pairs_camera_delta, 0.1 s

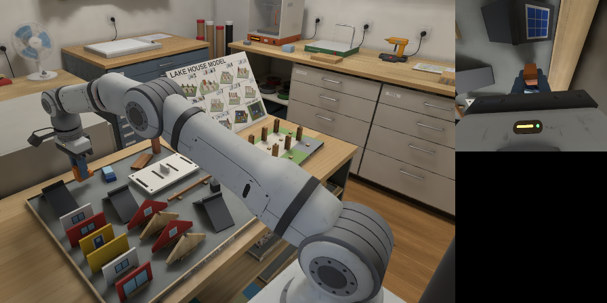R -433 62 911, -1 85 52, -80 -32 51, 24. Base. Camera 585, 1 -85 -52

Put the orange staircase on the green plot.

position x=+50 y=-28 z=+6 rotation rx=+0.0 ry=+6.4 rz=+3.9 grip=-24 | base forward=+0 left=+0 turn_left=+0.0
